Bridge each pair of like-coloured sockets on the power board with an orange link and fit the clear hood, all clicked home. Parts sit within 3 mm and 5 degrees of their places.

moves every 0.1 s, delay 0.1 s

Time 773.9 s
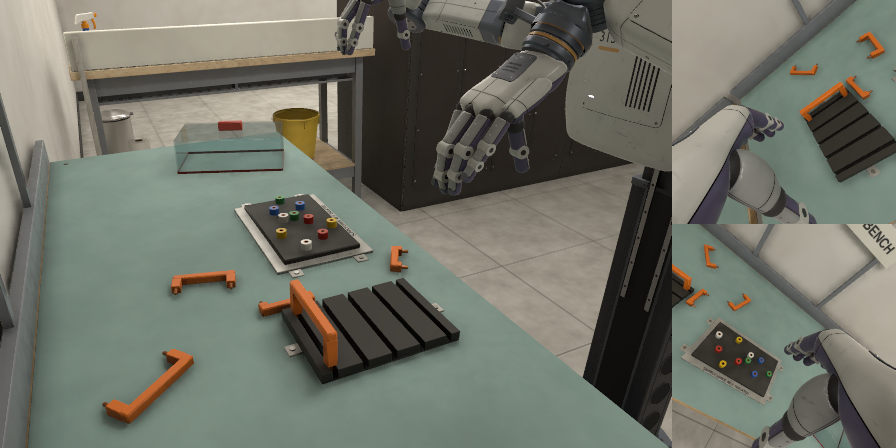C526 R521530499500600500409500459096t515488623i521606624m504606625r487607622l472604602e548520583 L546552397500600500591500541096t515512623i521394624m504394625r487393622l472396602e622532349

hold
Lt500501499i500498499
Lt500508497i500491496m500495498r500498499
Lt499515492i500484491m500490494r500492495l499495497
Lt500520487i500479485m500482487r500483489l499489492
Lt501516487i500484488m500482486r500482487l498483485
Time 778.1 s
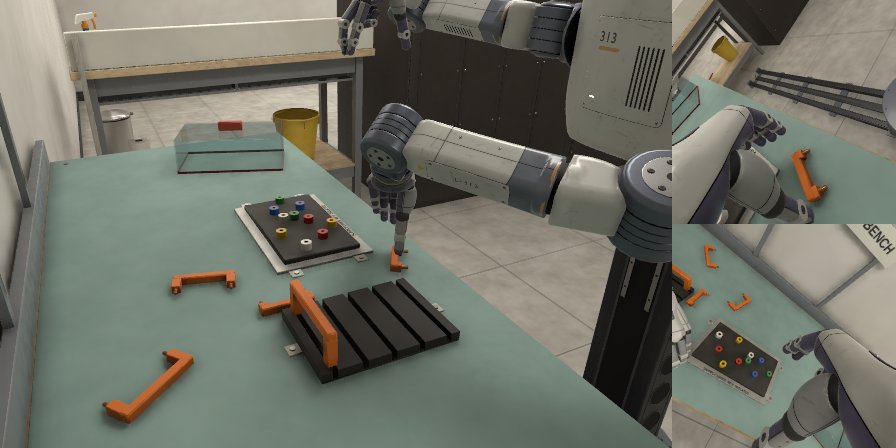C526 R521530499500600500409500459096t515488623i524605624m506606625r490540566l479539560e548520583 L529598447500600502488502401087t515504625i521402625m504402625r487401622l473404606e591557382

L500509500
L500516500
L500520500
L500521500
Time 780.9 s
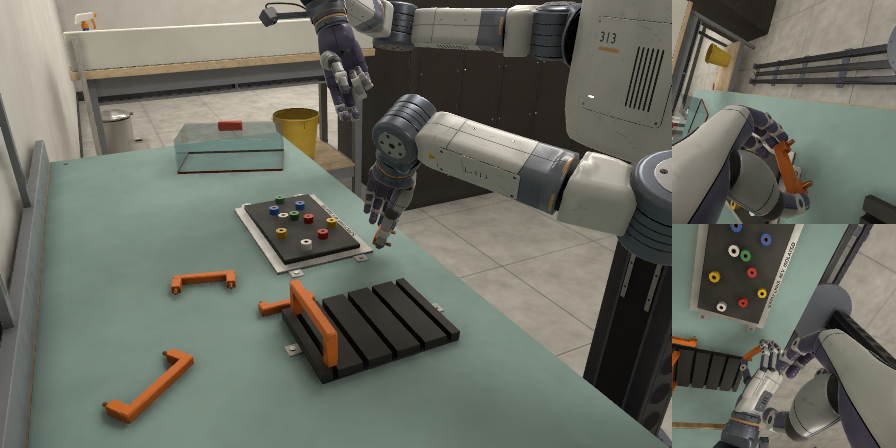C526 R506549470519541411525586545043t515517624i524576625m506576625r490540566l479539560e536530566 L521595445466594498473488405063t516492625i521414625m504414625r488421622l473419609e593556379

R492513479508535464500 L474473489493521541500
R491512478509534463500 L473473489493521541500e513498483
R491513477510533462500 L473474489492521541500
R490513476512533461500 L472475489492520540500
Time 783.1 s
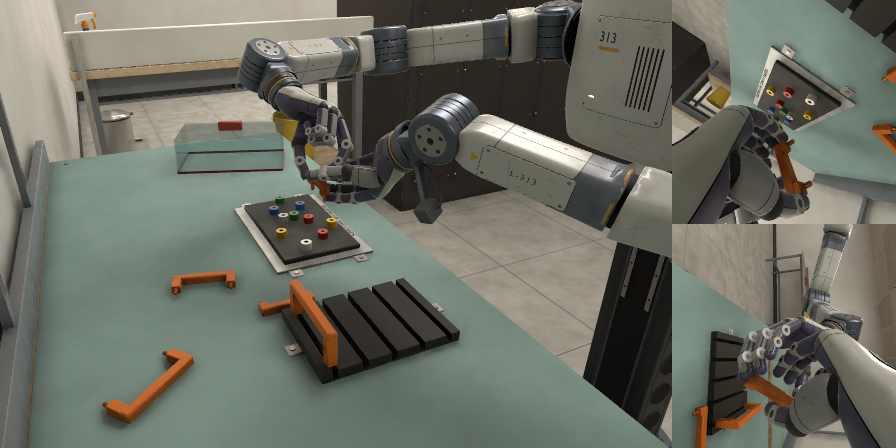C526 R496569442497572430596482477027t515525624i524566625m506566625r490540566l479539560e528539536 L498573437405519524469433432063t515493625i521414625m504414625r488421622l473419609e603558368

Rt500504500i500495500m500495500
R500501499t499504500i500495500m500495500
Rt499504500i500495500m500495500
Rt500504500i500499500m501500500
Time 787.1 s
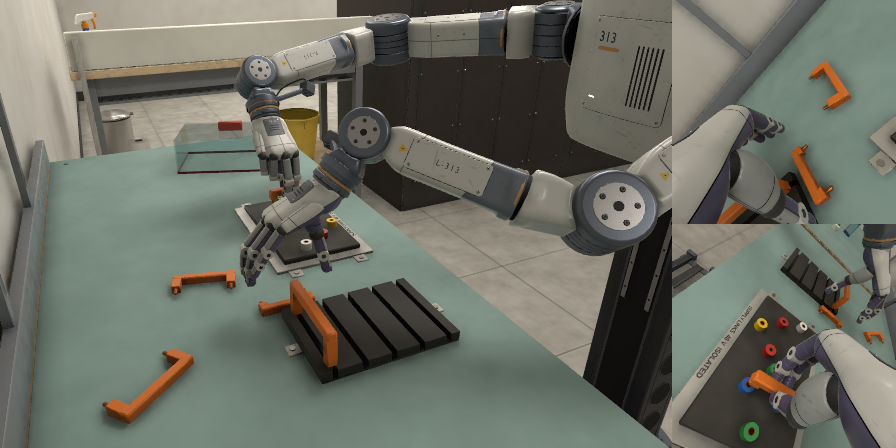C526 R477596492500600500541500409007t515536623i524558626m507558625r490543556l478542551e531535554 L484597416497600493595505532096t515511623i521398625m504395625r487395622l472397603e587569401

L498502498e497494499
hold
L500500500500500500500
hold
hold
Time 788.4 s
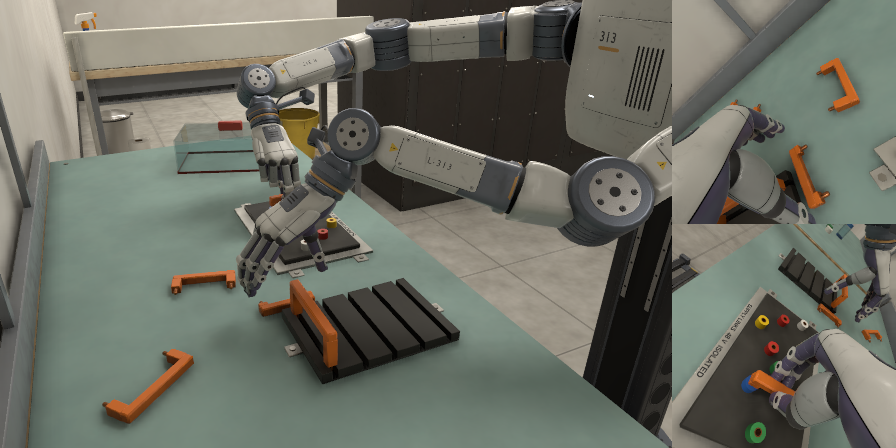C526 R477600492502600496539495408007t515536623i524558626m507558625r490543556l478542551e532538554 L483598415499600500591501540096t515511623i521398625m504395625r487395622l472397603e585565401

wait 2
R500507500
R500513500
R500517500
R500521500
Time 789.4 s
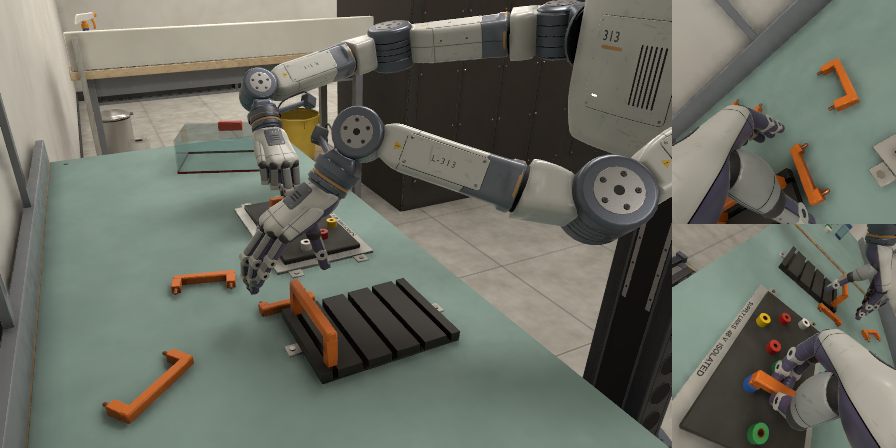C526 R477601491501600495539495408007t515535623i524557625m507557624r490543556l478542551e532539553 L484597415498600499591502540096t515511623i521398625m504395625r487395622l472397603e585565401

R499500501
R500497501
R500496501
L500499500
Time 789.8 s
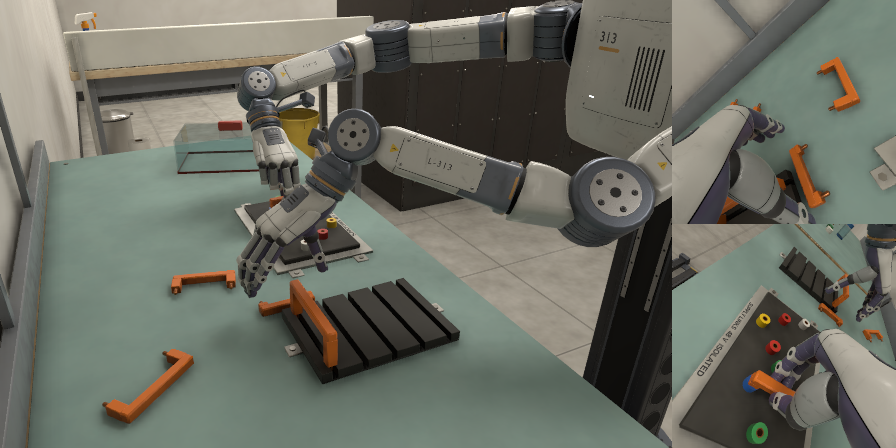C526 R477601492502600496539495408007t515535623i524557625m507558625r490543556l478542551e532538554 L483598415499600500591501540096t515511623i521398625m504395625r487395622l472397603e585565401

hold
Rm497473483
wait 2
R500498500t504529487i497485494m499486493 L501504500
R500499500t501500500i500499500m500499500 L501508500e500499496
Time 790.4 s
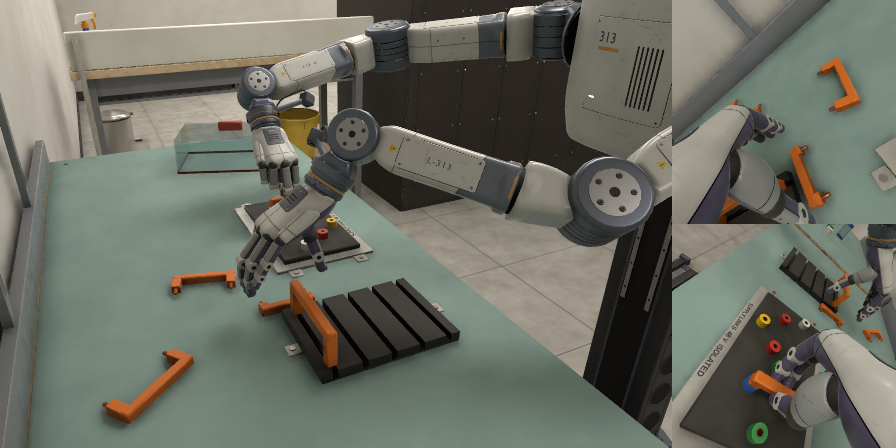C526 R477601492502600496539495408007t515536623i524557625m506558625r490543556l478542551e532538554 L483598415499600500591501540096t515511623i521398625m504395625r487395622l472397603e585565401

R500497501t500498500i500502500m500502500 L501516500e501500495
R500492501t500497500i500504500m500504500 L500520499e502502496
R500483501t500491499i500510499m500510499r500499502l500499501 L500522500
R500475500t500483500i499519499m500519499r500497503l501497503e499486503 L500518501
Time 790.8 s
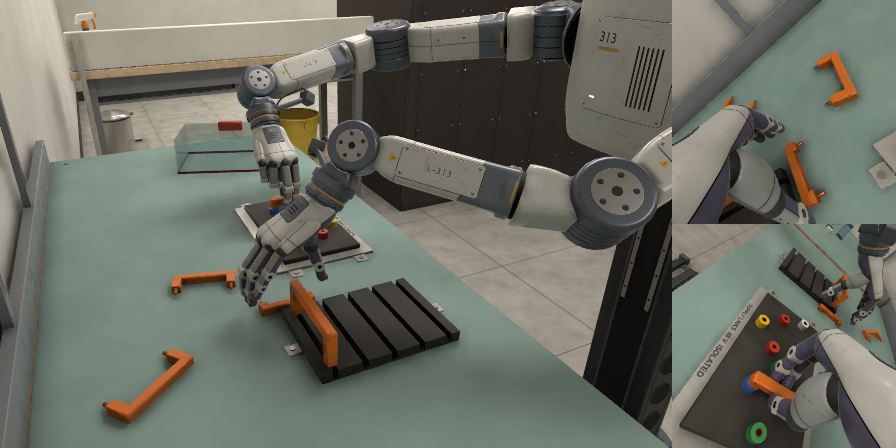C526 R477600492502600496539495408013t515533624i524561626m507561626r490543556l478542551e532538554 L483603415499600499591501540096t515511623i521398625m504395625r487395622l472397603e586565400

R500474500t500486501i500514500m499514500r500499505l501498505e500486503 L500513501
R500480500t500493501i500507500m499506500r500499504e500489502 L500508500e501499499
R500489500l500500502 Le500497497
Rr500500502l500501503 L500501500
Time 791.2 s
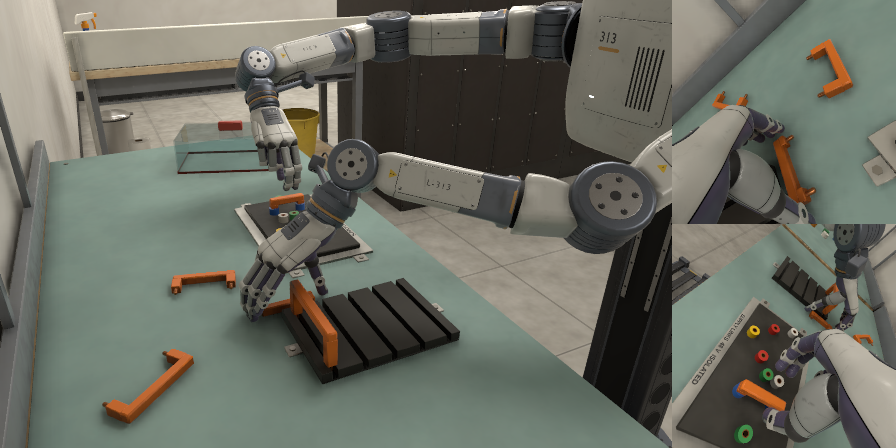C526 R477591492502600496539495408045t515517624i524577625m506577625r490541561l479539555e532533556 L483608415499600500591501540096t515511623i521398625m504395625r487395622l472397603e586566400

Rr500500502
Rr500500502 L500500500
Rr500500502l500500501
Rr500500502 Lt500492501i500510500m500511500r500511500l501506503
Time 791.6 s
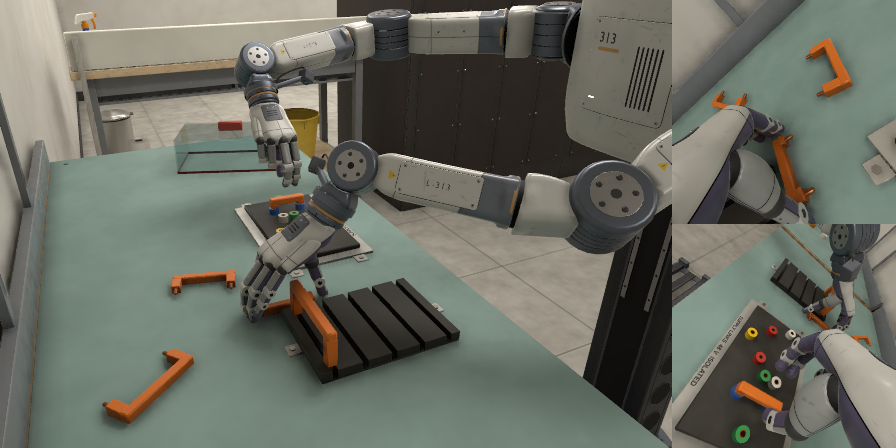C526 R477589492502600496539495408044t515517624i524577625m506576625r490541564l478540558e532533556 L483609415499600500591501540096t515511623i521398625m504395625r487395622l472397603e586566400

Rr500500502
Rl501499501 Lt500493500i500508499m500510499r500510500
Lt500498500i500494500m500505500
Lt500490502i500503501m500501500r500504500l500506503
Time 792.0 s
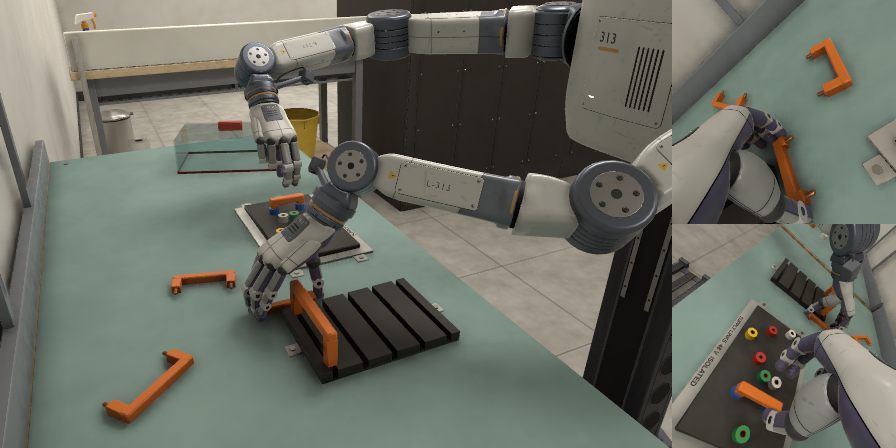C526 R477589492502600496539495408044t515517624i524577625m506576625r490541566l479539559e532533556 L483609415499600500591501540082t515504624i521407625m504407625r488407622l473403606e586566400

Lt501478502i500511501m500504500
Lt501469500i500518500m500507500
Lt501472500i500515500m501509500
Li500516500m501510499r500501500
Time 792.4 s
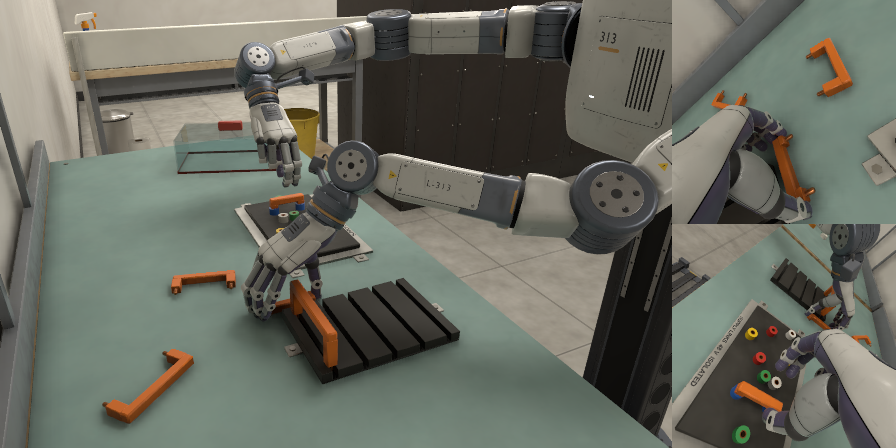C526 R477589492502600496539495408044t515517624i524577625m506576625r490541566l479539559e532533556 L483609415499600500591501540079t515499625i521406626m504405625r488410622l472408608e586566400

hold
Lm500510500
hold
hold
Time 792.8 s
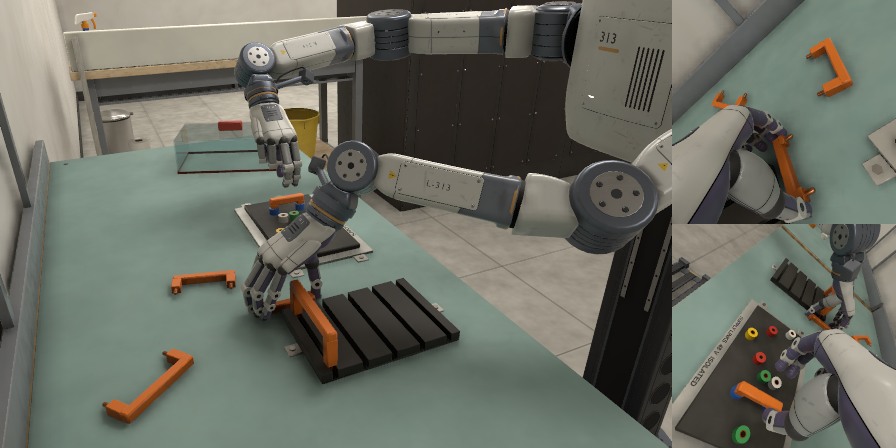C526 R477589492502600496539495408044t515517624i524577625m506576625r490541566l479539559e532533556 L483609415499600500591501540078t515499625i521406626m504406625r488410622l473409608e586566400

hold
hold
L500499500
L500493500499501500500
L501483500499502500500
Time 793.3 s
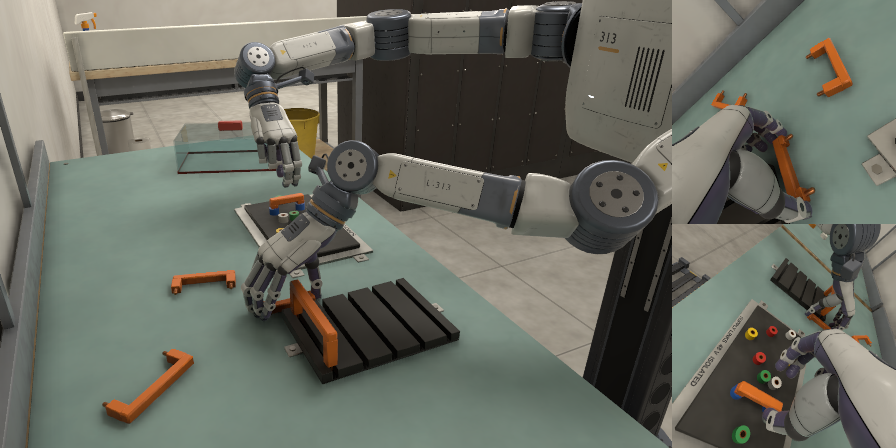C526 R477589492502600496539495408044t515517624i524577625m506576625r490541566l479539559e532533556 L483609415499600500592501540078t515499625i521406625m504406625r488410622l473409608e586566400

L504467500496506499500
L508451499493512498500
L512438498489520497500
L515433498486526497500
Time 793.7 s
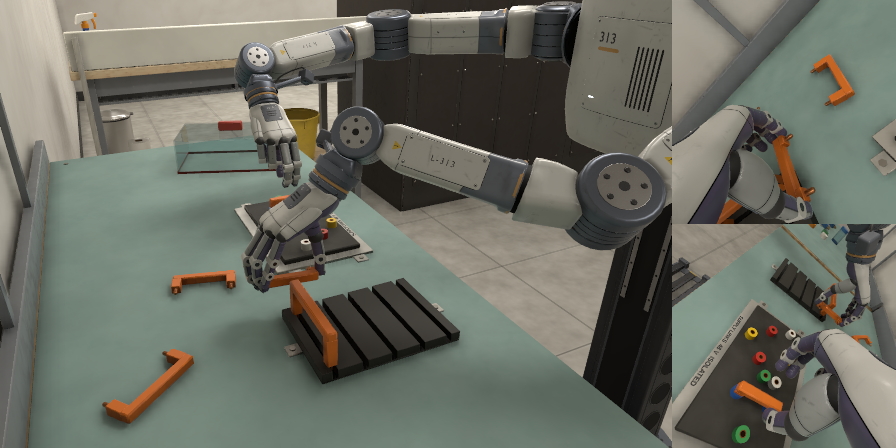C526 R477590492502600496539495408044t515517624i524577625m506576625r490541566l479539559e532533556 L485594415500600493596502530078t515499625i521406625m504406625r488410622l473409608e586563397

L519435498482531496500e500468474
L523441498478536496500
R503498497498499501500 L526455497475539496500
R508496490495496503500 L528471497473542496500
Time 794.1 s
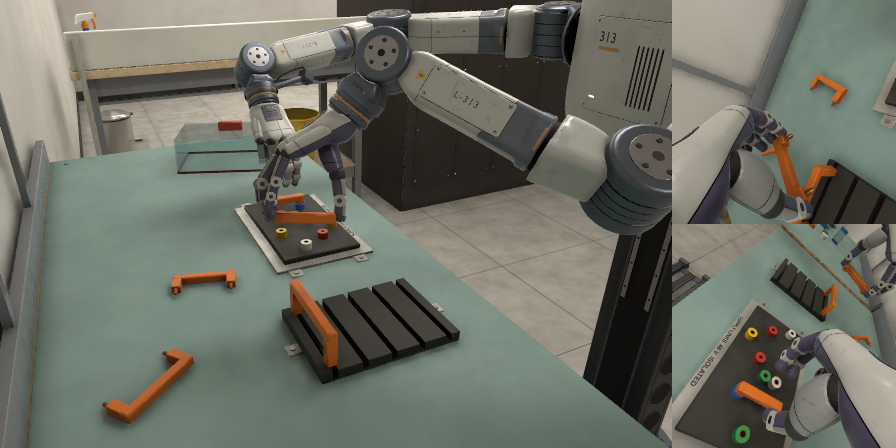C526 R477589492502600496539495408044t515517624i524577625m506576625r490541566l479539559e532533556 L493570413496595468599499486078t515499625i521406625m504406625r488410622l473409608e586551387

R518491478489492507500 L529484496471543496500
R528486464482487511500 L530495496470543497500
R537481453476483514500 L531501495470542498500
R541479448473481515500 L531504495470542499500
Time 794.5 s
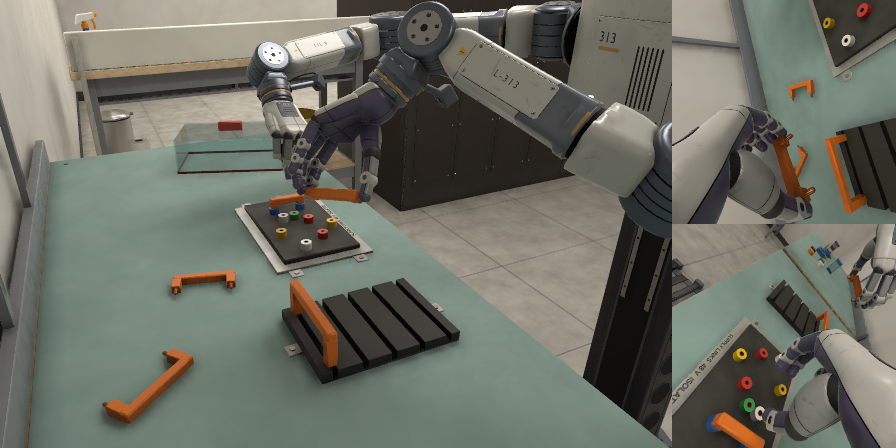C526 R485585481493597478552484416044t515517624i524577625m506576625r490541566l479539559e534534561 L504563411473576441576479438078t515499625i521406625m504406625r488410622l473409608e592547375

R542479447472481516500 L530504493469541500500
R541480446472481516500 L529504492469541501500
R541481445472480516500 L530505491468541501500
R540481445472480516500 L530506491468541501500
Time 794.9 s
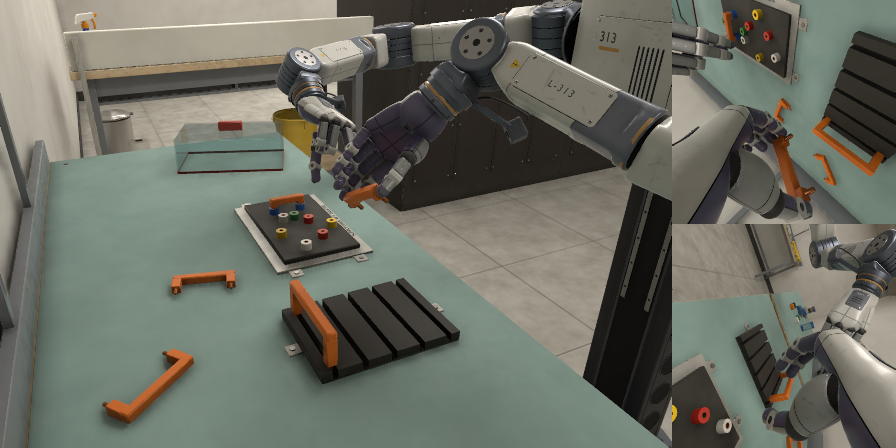C526 R501577459485580442576471441044t515517624i524577625m506576625r490541566l479539559e536540564 L514564408438550439535449422078t515499625i521406625m504406625r488410622l473409608e602545363

R540481445472480516500 L529506490467541502500e537485470
R540481444472481516500e495526471 L528506489467541503500
R538482445473481516500e494525463 L527505489468539504500
R537483446473481516500e495526457 L526502489469538504500
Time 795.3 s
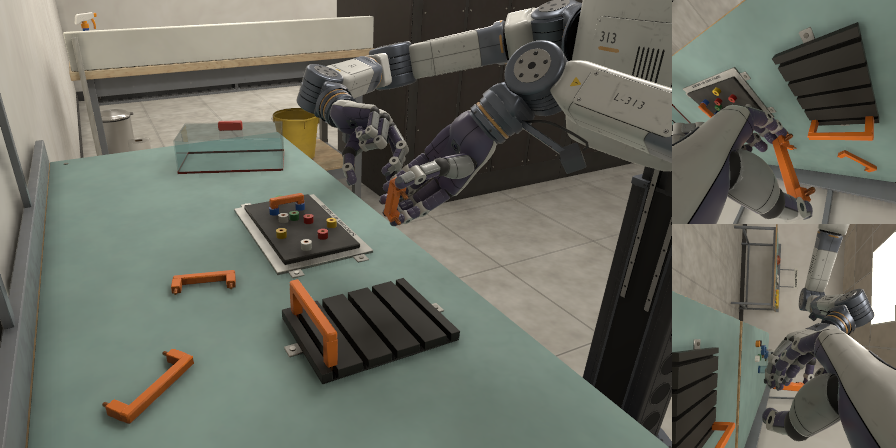C526 R517568436490549414593474474044t515517624i524577625m506576625r490541566l479539559e534549556 L524565405410526465498418443078t515499625i521406625m504406625r488410622l473409608e617540352

R531486453477484514500 L522499491473532504500
R522490467483489510500 L515496493480523503500
R512493481490494506500 L508497497488514502500
R505497493495497502500 L503498499
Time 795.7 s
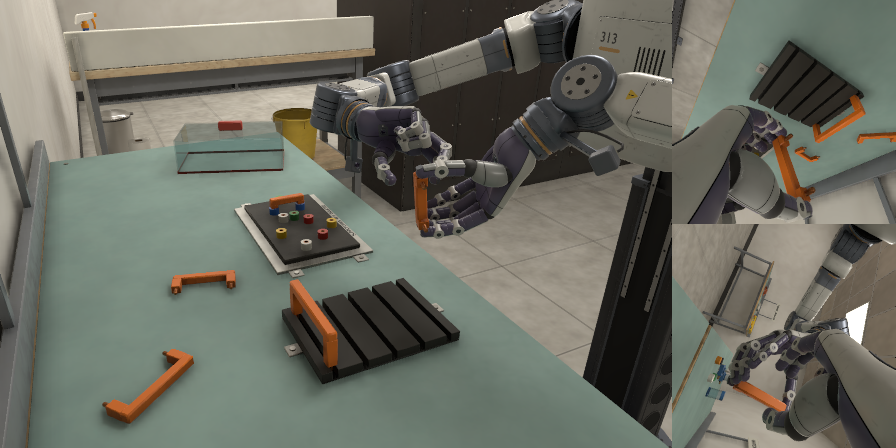C526 R529562420502523403599486499044t515517624i524577625m506576625r490541566l479539559e533558541 L532564403401515496486404476078t515499625i521406625m504406625r488410622l473409608e631536345

L500499500499502500500i499517501
hold
hold
hold
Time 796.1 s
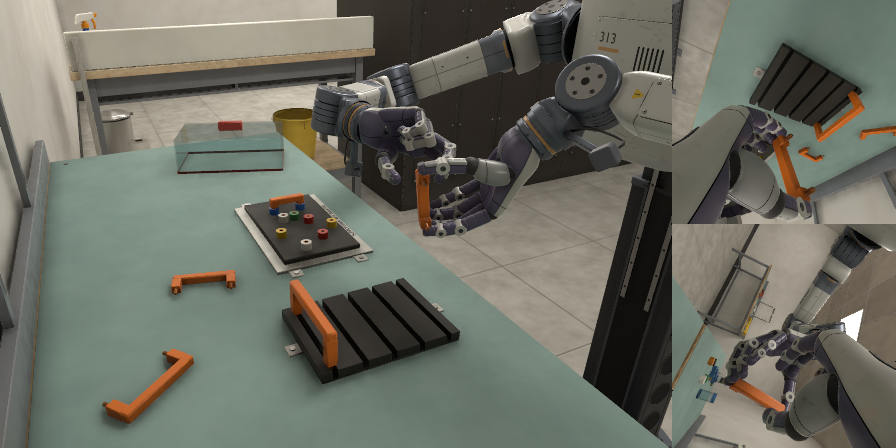C526 R530561419504520402599487501044t515517624i524577625m506576625r490541566l479539559e533559538 L532564404401514499486403479078t515499625i521406626m504406625r488410622l473409608e633535344

hold
B500500497
B500498486
B500496471
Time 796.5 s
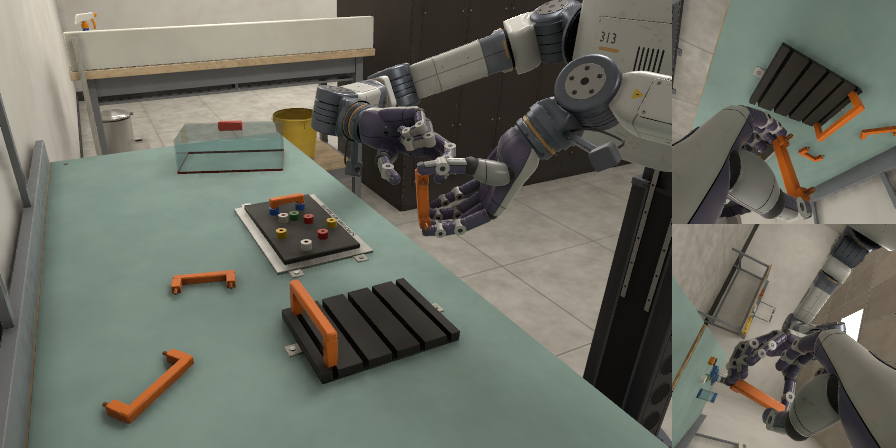C526 R529561419503520402599487500044t515517624i524577625m506576625r490541566l479539559e533559539 L532564404401514500486403479078t515499625i521406626m504406625r488410622l473409608e632535345

B500494457
R499500503500500500500 B500493445
L500500502 B501491435
B502490427
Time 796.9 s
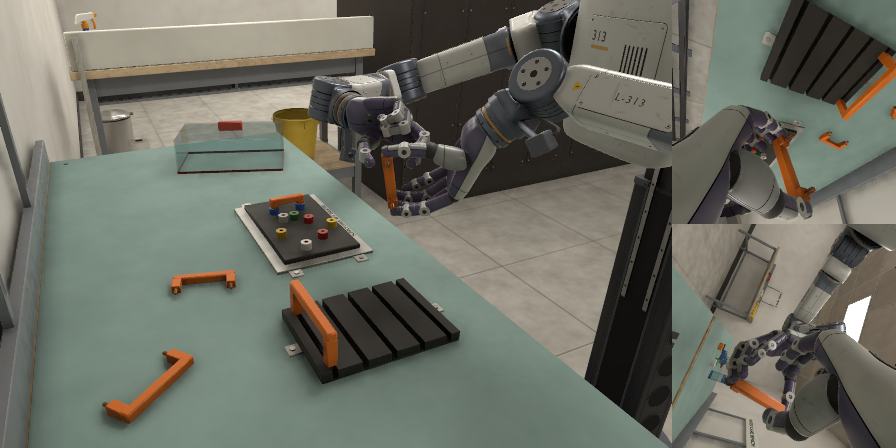C526 R521561439490520403598487487044t515517624i524577625m506576625r490541566l479539559e540559554 L521564423402515513483403481078t515499625i521406626m504406625r488410622l473409608e616535350

B502490425
B502490424
B502490429
B503491435
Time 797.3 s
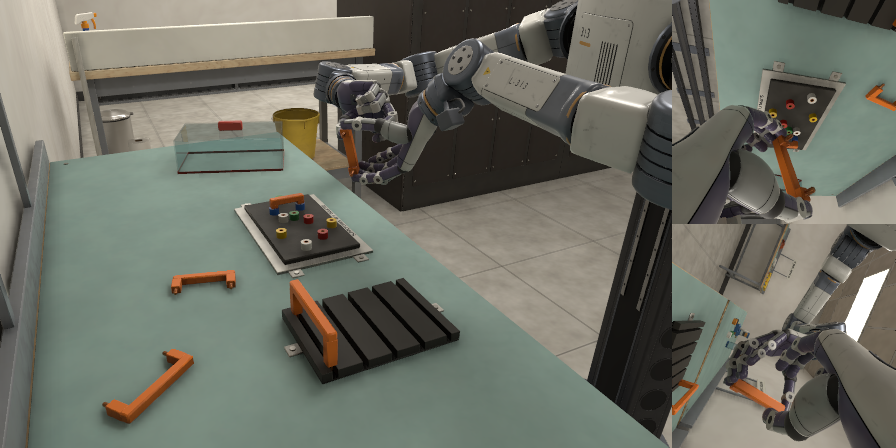C526 R512561472469520407593487466044t515517624i524577625m506576625r490541566l479539559e555559580 L509564457407515534479403485078t515499625i521406626m504406625r488410622l473409608e586535364

B503494446
Lt501474499i499518500 B502495458
B501497472
B501499487
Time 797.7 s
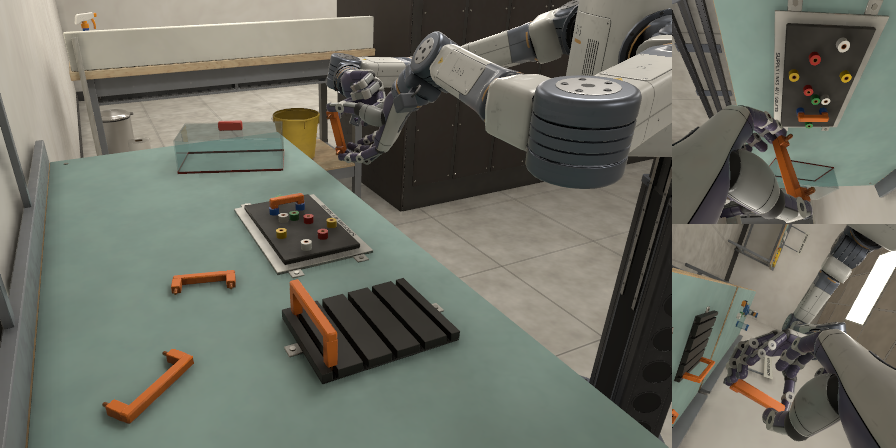C526 R509561495456520413587487453044t515517624i524577625m506576625r490541566l479539559e569559597 L504564480413515547477403488078t515499625i521406626m504406625r488410622l473409608e564535379

hold
hold
hold
hold
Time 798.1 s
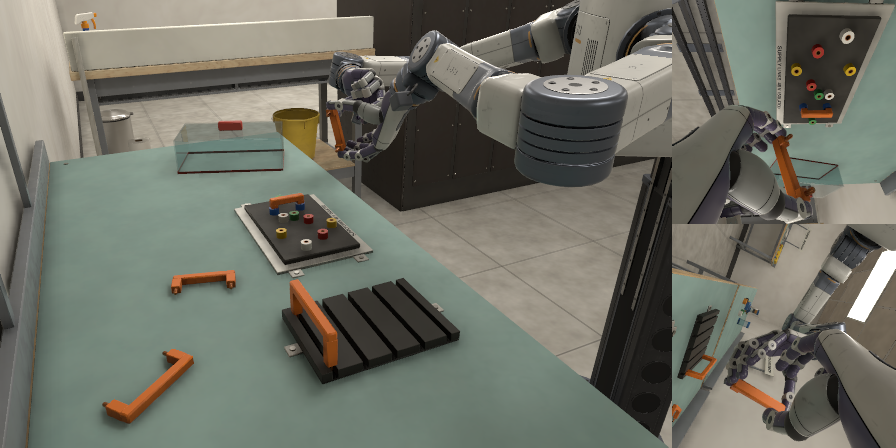C526 R509561496455520413587487452044t515517624i524577625m506576625r490541566l479539559e572559599 L504564482414514548477403489078t515499625i521406625m504406625r488410622l473409608e562535381

R500500501
hold
hold
hold
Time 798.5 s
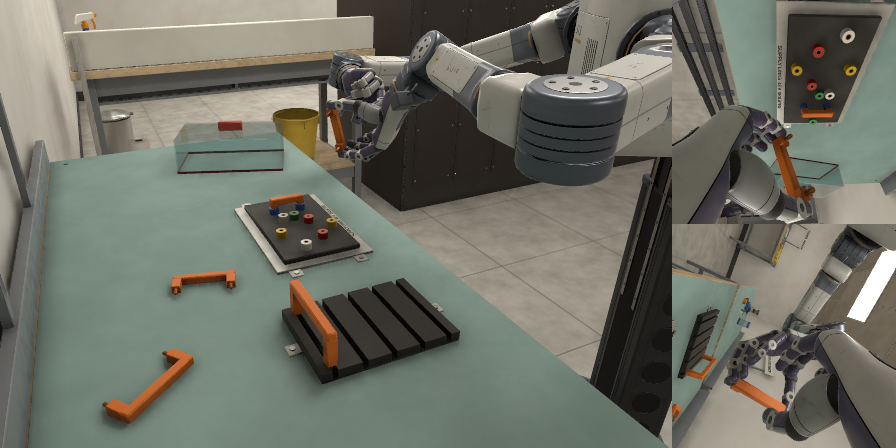C526 R509561496455520413587487452044t515517624i524577625m506576625r490541566l479539559e572559599 L504564482414515548477403489078t515499625i521406625m504406625r488410622l473409608e562535381

hold
hold
R498501497500499500500t500505500i500495500m500495500
R495502492
R491503485500498499500t500505500i500495500m500496500
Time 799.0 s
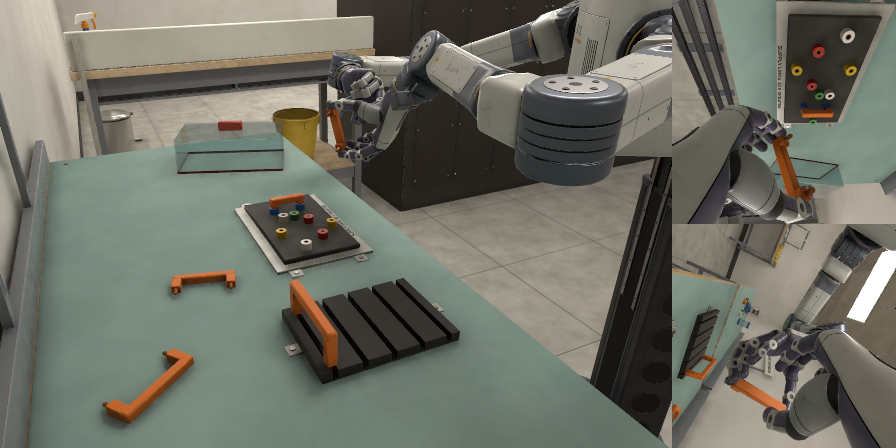C526 R509561496455520413587487452039t515520625i524574625m506574625r490541566l479539559e571559598 L504564482414515548477403489078t515499625i521406625m504406625r488410622l473409608e562535381

R489504481500497499500t500504500i500495500m500496500
R489505480t500504500i500495500m500496500
R491505483t500504500i500495500m500496500
R494503487t500505500i500495500m500496500
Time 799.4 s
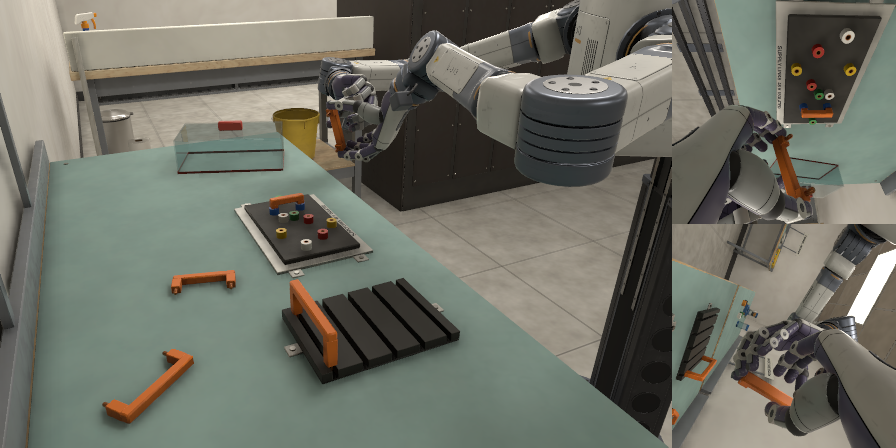C526 R505563488458521412588486455028t515525625i524568625m506568625r490541566l479539559e566559591 L504564482414515548477403489078t515499625i521406625m504406625r488410622l473409608e562535381

R496502492500500500500t500505500i500495500m500496500
Rt500505500i500495500m500496500
Rt500505500i500495500m500496500
Rt500505500i500495500m500496500
